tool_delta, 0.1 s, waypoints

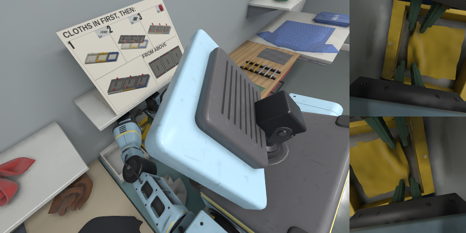R -228 787 628, -27 96 -4, -71 -17 68, 16. L -296 784 558, 3 96 28, 71 17 -68, 16. Base. Camera 821, -7 76 65, 100 9 0

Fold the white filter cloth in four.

R500500500499500500500 L500499500500501500500 B500500500
